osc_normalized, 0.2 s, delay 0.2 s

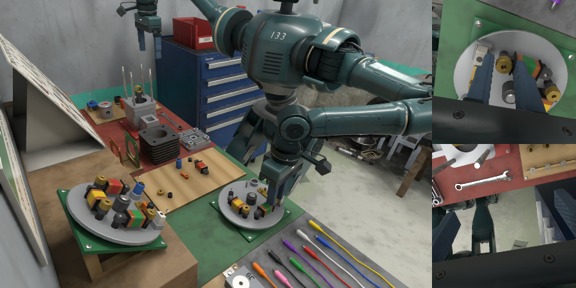R 356 -322 259, 0 0 -100, 0 -100 0, 110. L 365 334 58, 0 0 -100, 99 11 0, 24. Base. Camera 805 614 525, -54 -64 -54, -78 62 5

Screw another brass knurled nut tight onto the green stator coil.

[0.000, 0.000, 0.000, 0.000, 0.000, 0.000, -1.00, 0.000, -0.001, -0.001, -0.001, -0.001, 0.676, 0.57, 0.000, 0.000, 0.000]
